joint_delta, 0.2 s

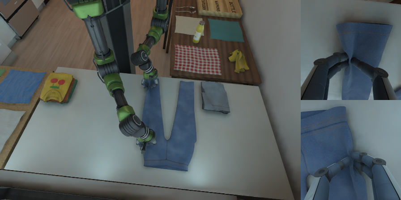R joints 25 0 97 33 -74 114, 496 -363 17, 6 -9 -99, -81 -58 1, 0, tips 0 -7 141, 12 8 144, -12 10 144. L joints -70 -10 107 -39 -99 -77, 262 -68 17, 7 -15 -99, 81 58 -3, 2, tips 0 8 140, 12 -11 143, -12 -11 143. Torso joints 647. Base. Camera 609 -499 838, -29 38 -88, 76 65 3

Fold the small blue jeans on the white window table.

R493504495498504506500t500506498i500494498m500494499 L519498503512509485498t500495499i500505499m500505499 B500500500
